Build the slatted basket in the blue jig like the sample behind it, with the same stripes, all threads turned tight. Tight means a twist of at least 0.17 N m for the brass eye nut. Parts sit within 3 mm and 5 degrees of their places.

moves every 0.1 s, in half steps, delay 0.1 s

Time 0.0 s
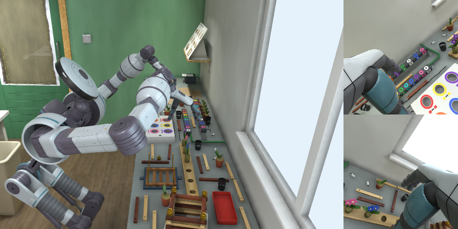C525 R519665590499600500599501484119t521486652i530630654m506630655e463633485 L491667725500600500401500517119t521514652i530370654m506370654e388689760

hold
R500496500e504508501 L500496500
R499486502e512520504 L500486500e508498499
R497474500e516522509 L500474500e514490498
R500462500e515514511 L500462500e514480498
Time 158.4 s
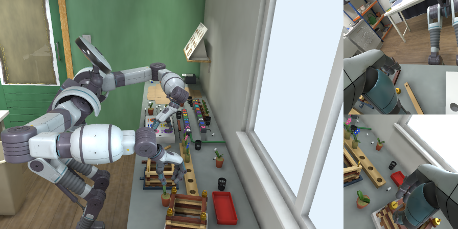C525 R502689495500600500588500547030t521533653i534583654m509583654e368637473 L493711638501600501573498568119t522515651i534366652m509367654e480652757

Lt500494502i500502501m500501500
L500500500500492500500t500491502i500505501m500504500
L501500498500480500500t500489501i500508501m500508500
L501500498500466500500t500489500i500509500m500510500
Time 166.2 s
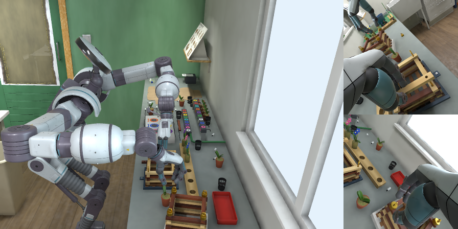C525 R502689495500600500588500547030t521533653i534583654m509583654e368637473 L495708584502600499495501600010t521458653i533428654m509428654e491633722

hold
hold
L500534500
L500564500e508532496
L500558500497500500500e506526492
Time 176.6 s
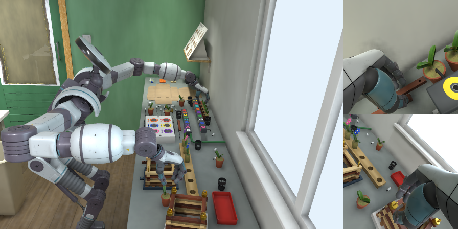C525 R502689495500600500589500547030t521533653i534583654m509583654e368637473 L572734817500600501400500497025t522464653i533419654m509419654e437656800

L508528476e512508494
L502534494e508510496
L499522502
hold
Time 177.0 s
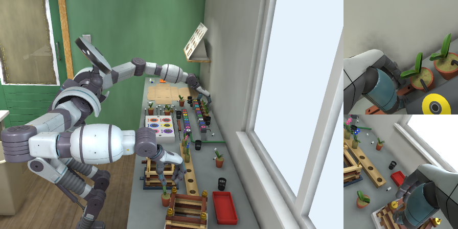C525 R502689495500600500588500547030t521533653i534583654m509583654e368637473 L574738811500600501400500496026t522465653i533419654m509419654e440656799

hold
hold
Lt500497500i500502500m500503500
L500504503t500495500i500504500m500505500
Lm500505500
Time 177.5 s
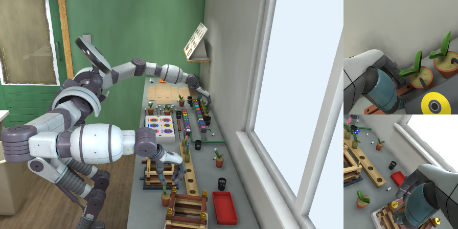C525 R502689495500600500588500547030t521533653i534583654m509583654e368637473 L574738811500600501400500496026t521465653i533419654m509419654e440656799

Lt500495500i500504500m500505500
Lt500495500i500504500m500505500
Lt500495500i500504500m500505500
Lt500497500i500504501m500501500
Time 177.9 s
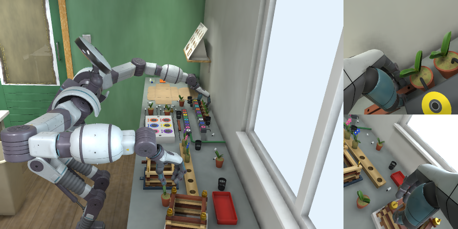C525 R502689495500600500588500547030t521533653i534583654m509583654e368637473 L574738811500600501400500496016t522461654i533424654m509426655e440656799

Lt500499499i500504500
Li500503500
Lt501488497i499503498m500506498
Lt502479494i499507497m499509496
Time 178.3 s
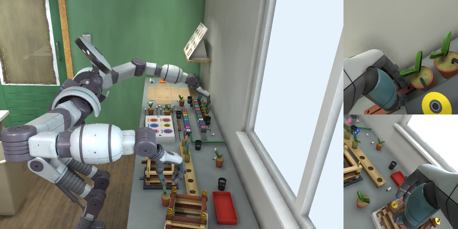C525 R502689495500600500589500547030t521533653i534583654m509583654e368637473 L574738811500600501400500496014t521462654i534428655m509427655e440656798

Lt503472491i498510496m499512495
Lt502474491
Lt502475492i498511496
hold
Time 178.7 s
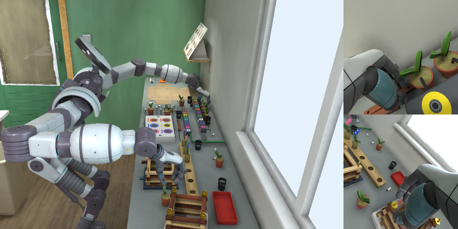C525 R502689495500600500588500547030t521533653i534583654m509583654e368637473 L574738811500600501400500496010t522458653i533427654m509428655e440656799

L500486503
L500460503
L502422501
L500390497e488460506
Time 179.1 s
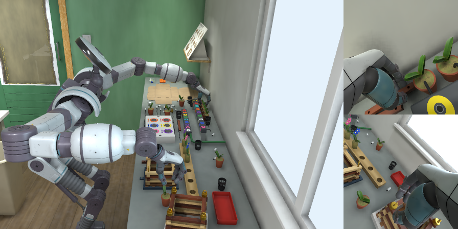C525 R503689495500600500588500547030t521533653i534583654m509583654e368637473 L575733811500600501400500496010t522458653i533427654m509428655e439655799

L496378485e484452505
L490390466e481452506
L482424433
L473462401
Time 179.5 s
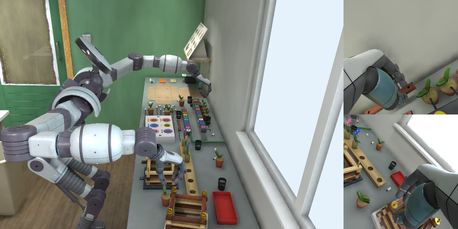C525 R502689495500600500589500547030t521533653i534583654m509583654e368637473 L573709806501600501400501496010t522458653i533427654m509428655e435646800

L467484382e475480511
L467490376e480482507
L465490375e490486503
L466490374e498488499
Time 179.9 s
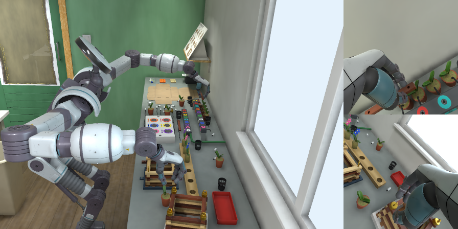C525 R502689495500600500589500547030t521533653i534583654m509583654e368636473 L567705781501600501400501496010t522458653i533427654m509428655e429641803

L467490376e504484495
L467490376e513478489
L467490376e517480487
L467488376e525484483
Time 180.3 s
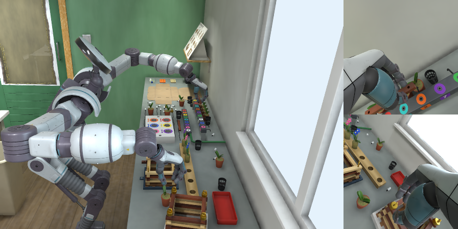C525 R502689495500600500588500547030t521533653i534583654m509583654e368637473 L560703754501600501400501496010t522458653i533427654m509428655e430638802

L467490376e531480478
L467492376e533474475
L468490375e540474470
L467490376e545478466
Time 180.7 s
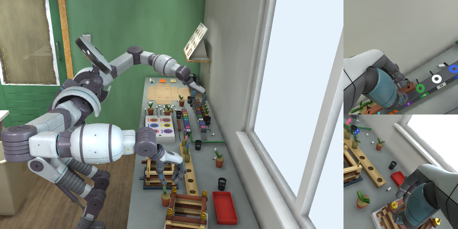C525 R502689495500600500588500547030t521533653i534583654m509583654e368637473 L553701727501600501400501496010t522458653i533427654m509428655e436633798

L467490376e550476459
L467490376e553468452
L467490376e553466447
L467490376e558472441
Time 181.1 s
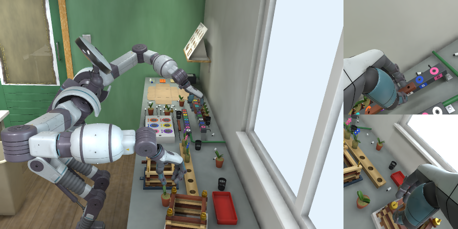C525 R502689495500600500588500547030t521533653i534583654m509583654e368637473 L546699700501600501400501496010t522458653i533427654m509428655e446627789

L467490376e560474435
L467490376t501477492m499513494e560470428
L467490376e559466419
L467490376e558470414
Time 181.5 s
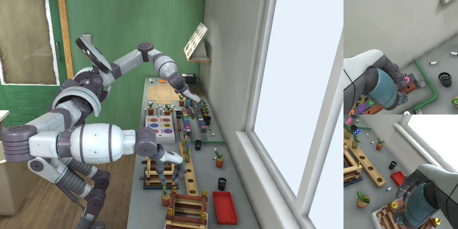C525 R502689495500600500588500547030t521533653i534583654m509583654e368637473 L540696674501600501400501496010t522458653i533427654m509428655e459621775

L467490376e556474410
L467490376e554474403
L467492376e550474398
L465494375e548482394
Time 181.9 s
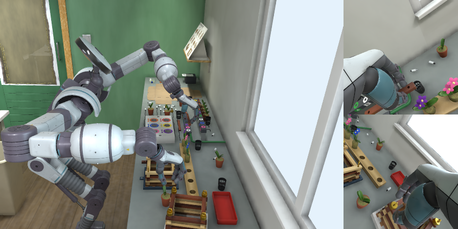C525 R502689495500600500588500547030t521533653i534583654m509583654e368637473 L533694647501600501400501496010t522458653i533427654m509428655e471615756

L467498376e543484390
L467500376e539490385
L467502376e534492386
L465504375498500499500e529496380
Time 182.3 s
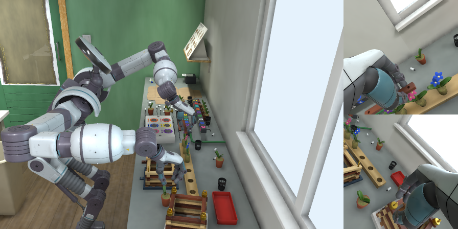C525 R502689495500600500589500547030t521533653i534583654m509583654e368637473 L526694620500600501400500496010t522458653i533427654m509428655e481611732

L467506376e523498378
L467508376e517502379
L467508376e511506377
L465510378e505510378
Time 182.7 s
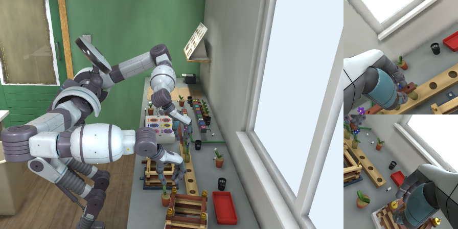C525 R502689495500600500589500547030t521533653i534583654m509583654e368637473 L520695593501600501400501496010t522458653i533427654m509428655e486610706

L465510378e513546383
L467508376e525596394
L472508393e524614409
L480506419e516602430
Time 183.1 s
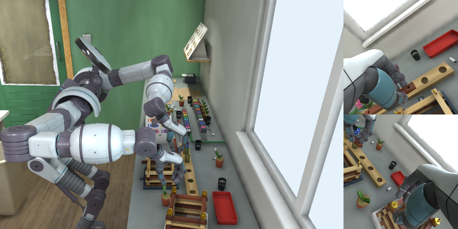C525 R502689495500600500589500547030t521533653i534583654m509583654e368637473 L513697567501600501400501496010t522458653i533427654m509428655e490621681

L488502452e508566459
L495500484498498499500e503532482
Le501508498
hold
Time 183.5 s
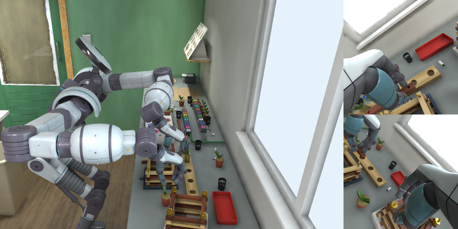C525 R502689495500600500588500547030t521533653i534583654m509583654e368637473 L510698558501600500400501495010t522458653i533427654m509428655e492635671

L502500501
hold
hold
L501502498
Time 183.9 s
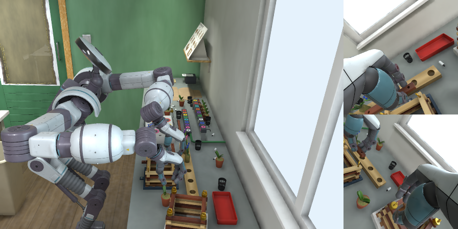C525 R502689495500600500589500547030t521533653i534583654m509583654e368637473 L511698558501600500400501495010t522458653i533427654m509428655e492636671

hold
hold
L500502500
L500514500502504501500
L503528500504506501500
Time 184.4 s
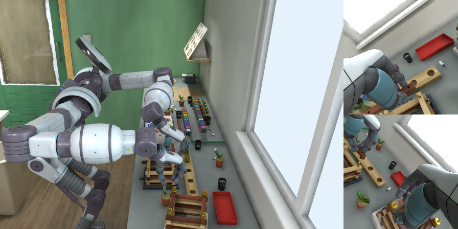C525 R502689495500600500588500547030t521533653i534583654m509583654e368637473 L511698558501600500400501495010t522458653i533427654m509428655e492636671

L503536500
L500534500502502501500
L498530499
L500524500e504528501
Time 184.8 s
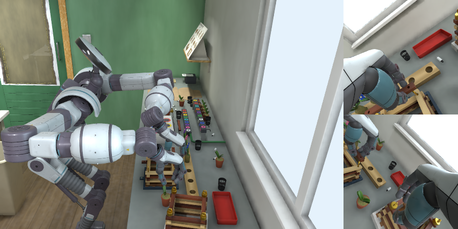C525 R502689495500600500588500547030t521533653i534583654m509583654e368637473 L511705558500600502400500498010t522458653i533427654m509428655e492640670

L500514500e503522502
Re500498500 Le502510501
L500500500
hold
